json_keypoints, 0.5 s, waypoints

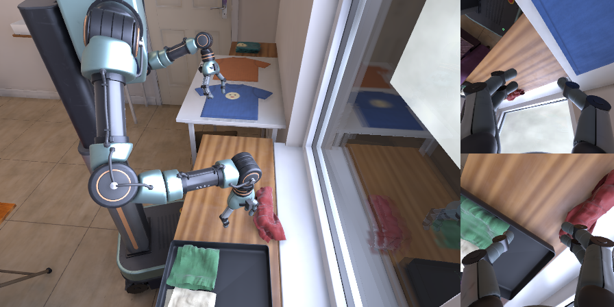R 330 -400 125, -3 8 -100, 93 37 0, 77, tips 0 -48 146, 12 46 147, -12 46 147. L 388 217 242, 14 -37 -92, 87 49 -7, 65, tips 0 42 145, 12 -40 146, -12 -40 146. Base. Camera 176 -884 846, 19 73 -66, 97 -24 1
{"right": {"points": [333.7, -409.7, 244.5, 284.5, -418.3, 125.1, 374.7, -382.6, 124.8], "thumb": [0.0, -47.7, 145.6], "index": [11.5, 46.5, 146.6], "middle": [-11.5, 46.5, 146.9]}, "left": {"points": [372.0, 260.9, 352.3, 425.3, 237.4, 239.2, 351.7, 195.7, 244.9], "thumb": [0.0, 41.9, 144.9], "index": [11.5, -40.1, 146.4], "middle": [-11.5, -39.9, 146.3]}, "base": [0.0, 0.0, 0.000]}

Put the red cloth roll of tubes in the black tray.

{"right": {"points": [440.1, -329.5, 232.9, 393.4, -313.9, 113.1, 488.3, -335.1, 112.9], "thumb": [0.0, -48.0, 145.6], "index": [11.5, 46.8, 146.6], "middle": [-11.5, 47.2, 146.8]}, "left": {"points": [371.9, 261.2, 352.2, 425.2, 237.5, 239.1, 351.6, 195.9, 244.8], "thumb": [0.0, 41.7, 144.9], "index": [11.5, -40.0, 146.4], "middle": [-11.5, -39.9, 146.2]}, "base": [-0.1, 0.1, 0.000]}
